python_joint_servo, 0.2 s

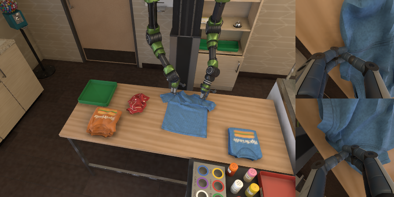R joints -37 -8 77 29 -95 48, 255 -25 22, 3 -1 -100, 97 -25 3, 0, tips 0 0 140, 12 3 143, -12 1 143. L joints 7 -30 93 39 -36 116, 273 206 22, -1 1 -100, 87 -49 -1, 0, tips 0 0 139, 12 -3 143, -12 -3 143. Torso joints 837. Base. Camera 1405 88 1190, -65 -20 -73, -23 97 -6
right.servo_j([-0.652, -0.131, 1.345, 0.509, -1.651, 0.829])
right.gripper.move(0.000)
right.move_thumb(0.000, 0.000, 0.140)
right.move_index(0.012, 0.003, 0.143)
right.move_middle(-0.012, 0.001, 0.143)
left.servo_j([0.130, -0.521, 1.619, 0.688, -0.637, 2.026])
left.gripper.move(0.000)
left.move_thumb(0.000, 0.000, 0.139)
left.move_index(0.012, -0.003, 0.143)
left.move_middle(-0.012, -0.003, 0.143)
torso.move(0.837)
base.move(0.000, 0.000, 0.000)

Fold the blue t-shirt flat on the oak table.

right.servo_j([-0.656, -0.182, 1.433, 0.495, -1.653, 0.841])
right.move_thumb(0.000, 0.017, 0.128)
right.move_index(0.012, -0.014, 0.134)
right.move_middle(-0.012, -0.014, 0.135)
left.servo_j([0.189, -0.568, 1.665, 0.780, -0.646, 1.878])
left.move_thumb(0.000, -0.016, 0.129)
left.move_index(0.012, 0.011, 0.135)
left.move_middle(-0.012, 0.013, 0.134)
